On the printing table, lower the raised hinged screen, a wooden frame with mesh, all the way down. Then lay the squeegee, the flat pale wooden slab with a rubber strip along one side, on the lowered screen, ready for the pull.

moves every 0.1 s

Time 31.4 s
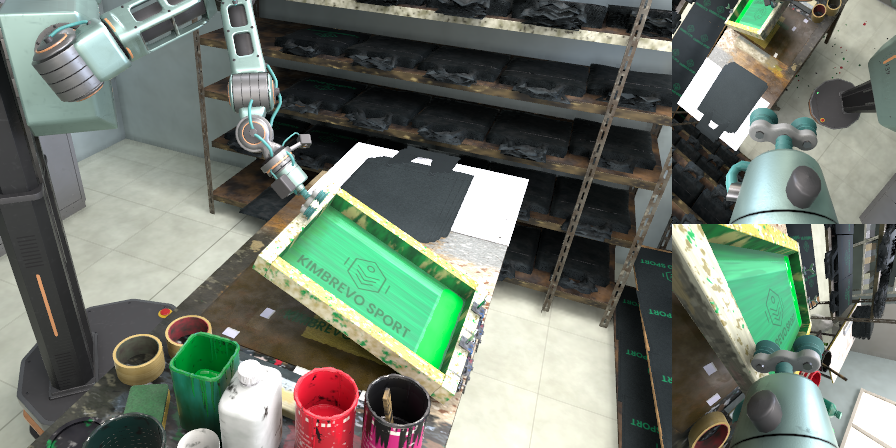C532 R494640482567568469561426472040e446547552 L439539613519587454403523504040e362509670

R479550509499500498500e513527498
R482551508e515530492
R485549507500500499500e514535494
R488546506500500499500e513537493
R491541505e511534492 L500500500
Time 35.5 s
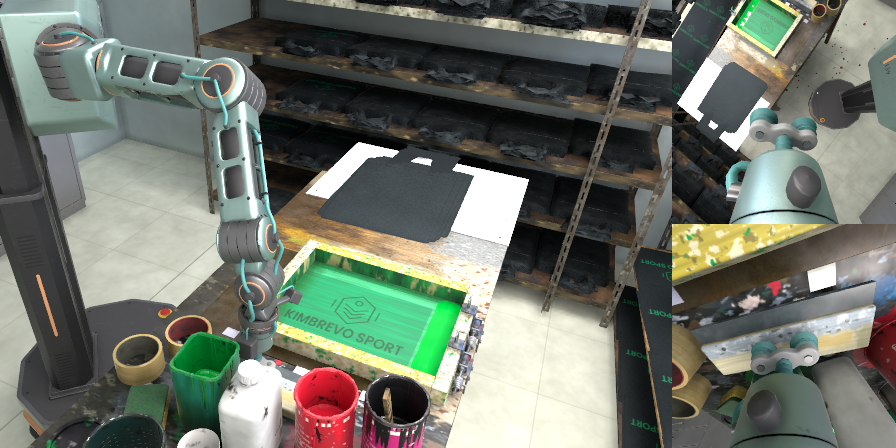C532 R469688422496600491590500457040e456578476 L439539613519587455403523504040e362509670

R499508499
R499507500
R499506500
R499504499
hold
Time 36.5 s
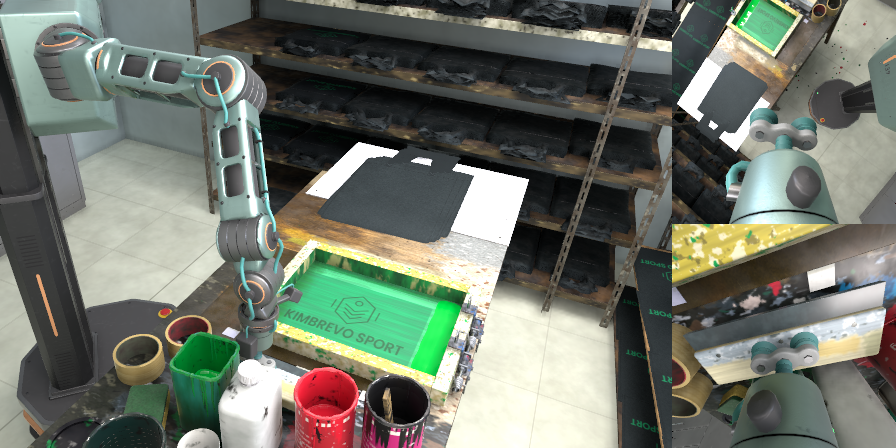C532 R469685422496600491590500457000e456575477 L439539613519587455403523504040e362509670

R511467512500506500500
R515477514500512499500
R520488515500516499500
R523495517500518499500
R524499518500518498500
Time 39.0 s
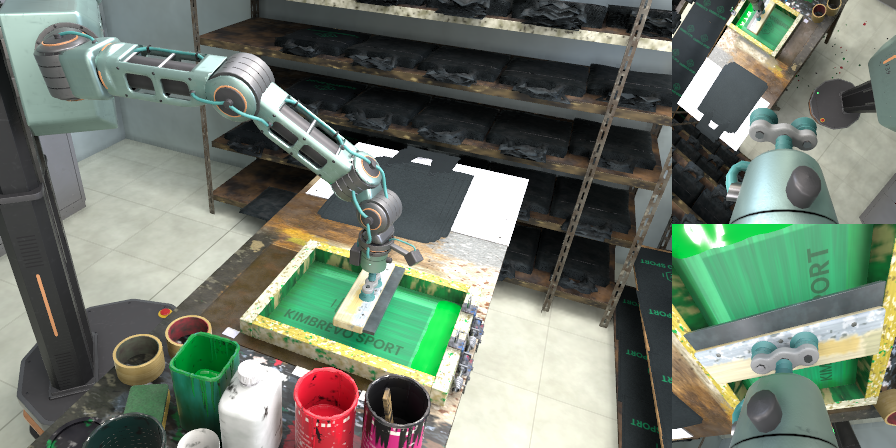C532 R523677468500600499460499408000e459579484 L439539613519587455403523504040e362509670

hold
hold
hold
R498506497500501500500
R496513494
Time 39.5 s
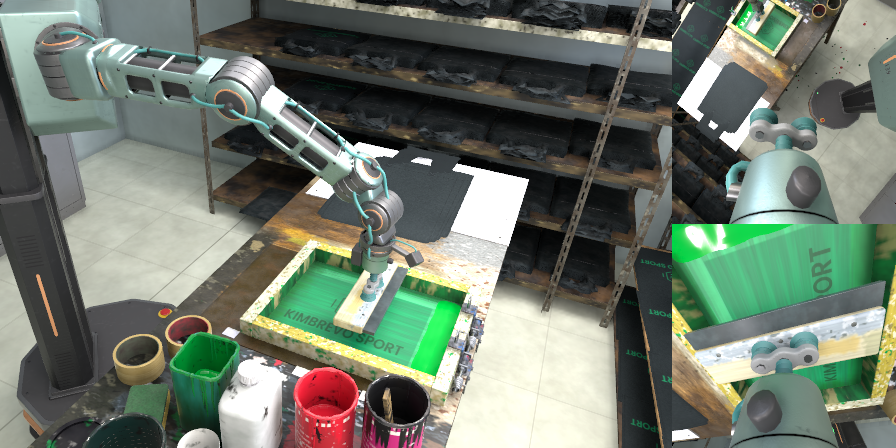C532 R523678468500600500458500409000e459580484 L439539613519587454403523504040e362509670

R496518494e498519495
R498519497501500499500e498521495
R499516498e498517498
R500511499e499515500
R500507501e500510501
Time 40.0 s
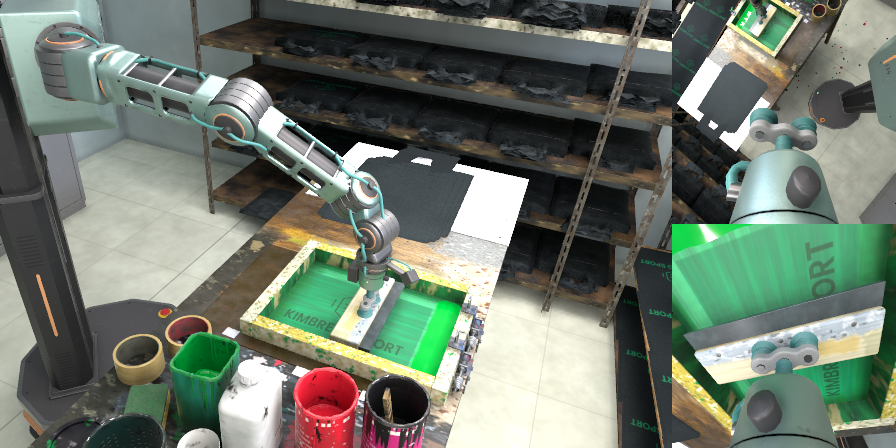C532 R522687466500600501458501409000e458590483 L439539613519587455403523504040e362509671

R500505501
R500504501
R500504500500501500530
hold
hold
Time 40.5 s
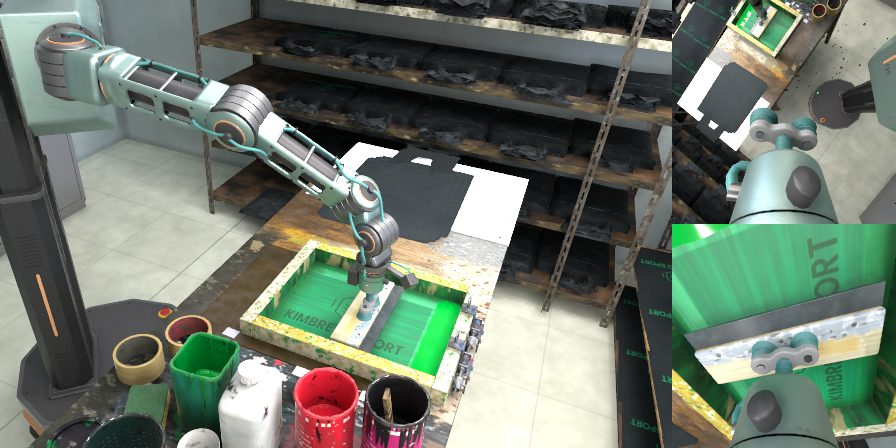C532 R522689466500600500457500410000e458592484 L439539613519587454403523504040e362509670

hold
R500501499
hold
hold
hold
hold
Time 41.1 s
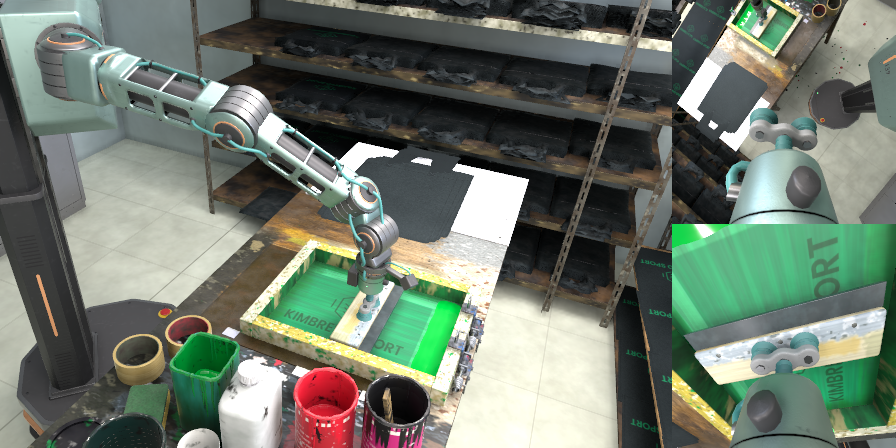C532 R522689466501600501457501410040e458593483 L439539613519587454403523504040e362509670

R500492500e501495498
R500482500e498486494
R498471500498500495500e494469479
R496464501496499491500
R491458503495499487500
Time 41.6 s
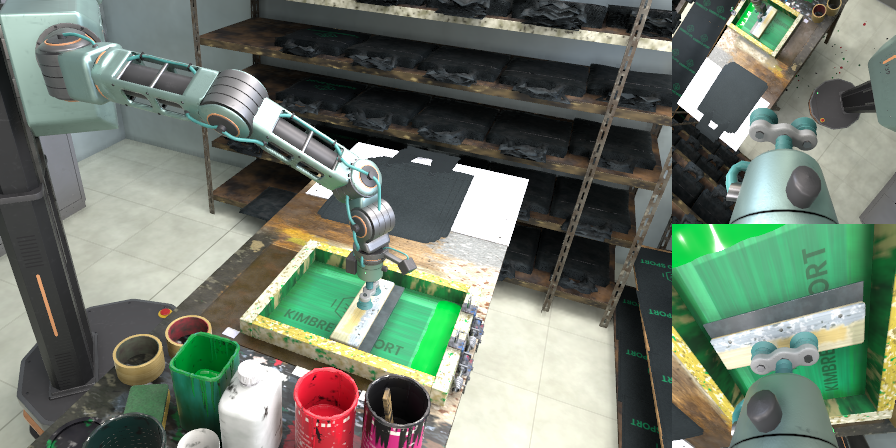C532 R521679466507600498457502410040e456581476 L439539613519587454403523504040e362509670

R484459505495500485500
R479463507495500484500
R476466508494500484500
R476470509495500485500
R477473508495500486500
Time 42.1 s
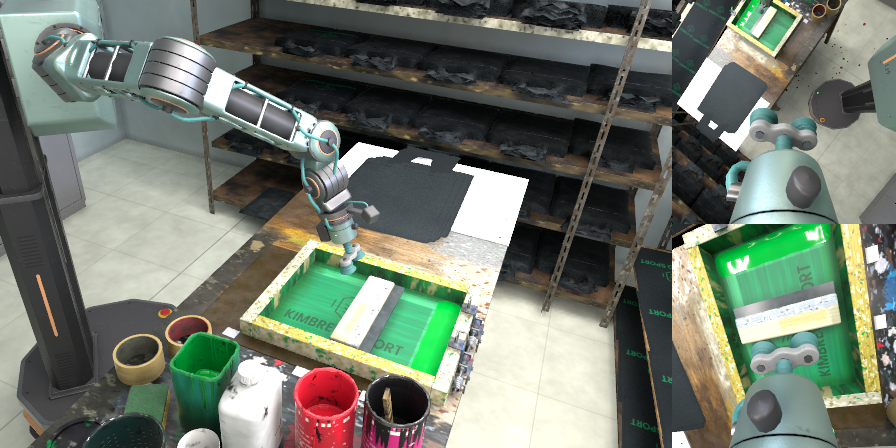C532 R511661469535593490458506409040e438564452 L439539613519587454403523504040e362509670

R483480506496500490500
R488486504498500493500
R494493502499500497500
hold
hold
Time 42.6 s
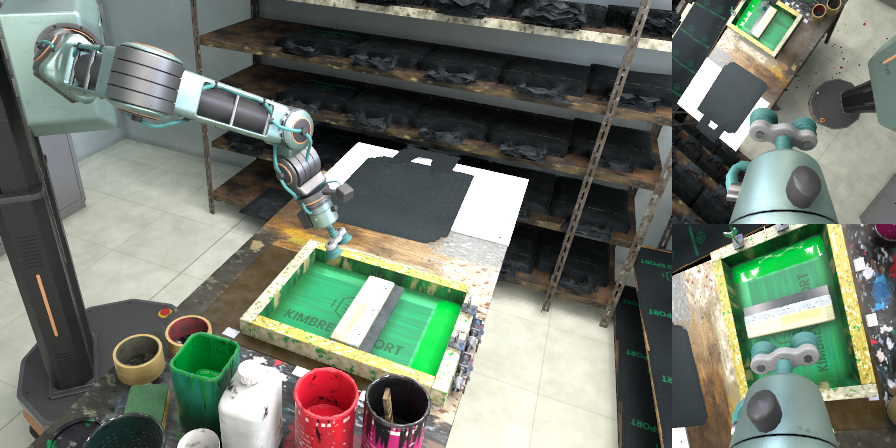C532 R505654471545588487459507409040e431564445 L439539613519587455403523504040e362509670

R501501501500500500500
hold
R500500500
hold
hold
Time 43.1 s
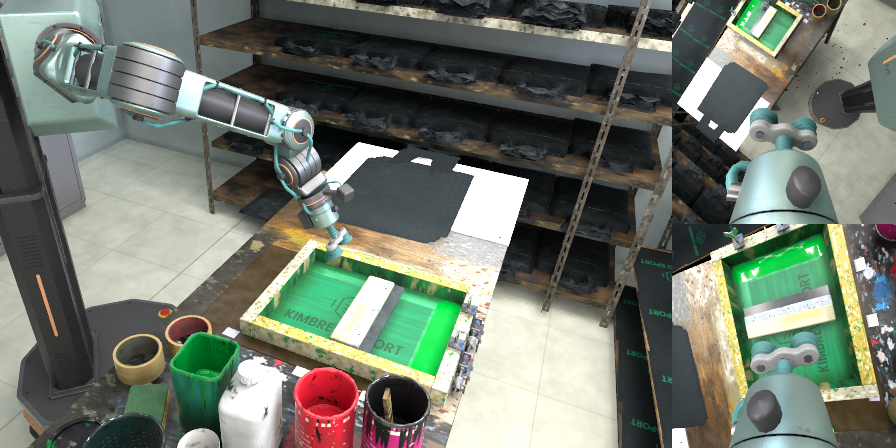C532 R505654471545588487459507409040e431564445 L439539613519587454403523504040e362509670

hold
hold
hold
hold
hold
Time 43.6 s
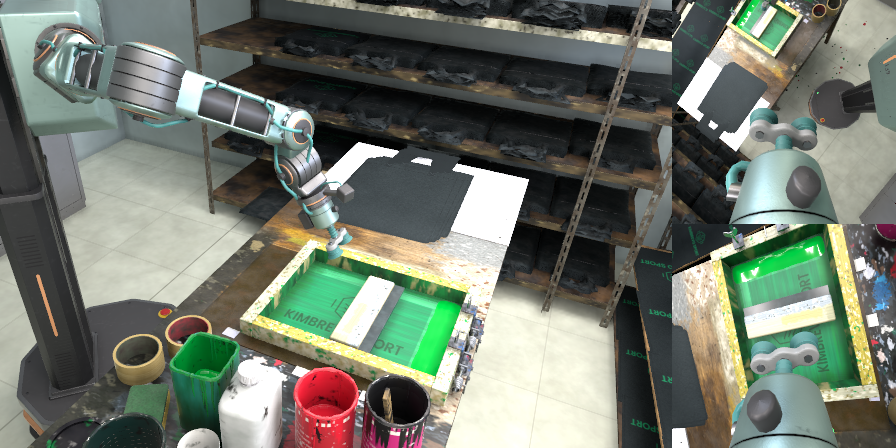C532 R505654471545588487459507409040e431564445 L439539613519587454403523504040e362509670

done
